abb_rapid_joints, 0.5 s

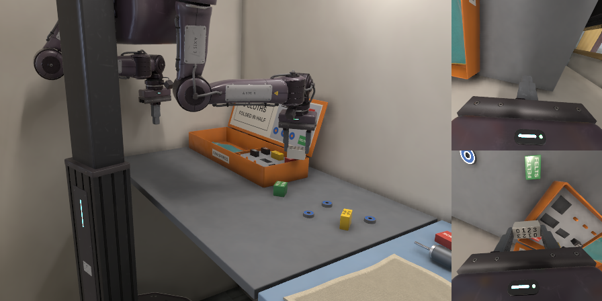R joints -3 -8 31 100 -50 -88 -5, 421 -296 919, 13 6 -99, -42 91 0, 55. L joints -37 13 -15 130 37 -91 67, 255 222 952, 0 0 -100, -100 9 0, 0. Torso joints 913. Base. Camera -625 -993 1278, 69 67 -29, 70 -72 1
T_ROB_R: MoveAbsJ [-3.0,-8.3,30.6,100.0,-50.4,-87.6,-5.5], vmax, fine, tool0;
T_ROB_R: g_MoveTo 55.4;
T_ROB_L: MoveAbsJ [-37.4,12.9,-14.7,130.3,37.5,-90.8,67.0], vmax, fine, tool0;
T_ROB_L: g_MoveTo 0.0;
Set_torso [912.7];
Set_base [0.0,0.0,0.0];

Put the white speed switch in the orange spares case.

T_ROB_R: MoveAbsJ [-9.3,-4.0,18.0,103.7,-36.8,-85.0,13.7], vmax, fine, tool0;
T_ROB_R: g_MoveTo 53.1;
T_ROB_L: g_MoveTo 3.3;
Set_base [0.0,0.1,0.0];
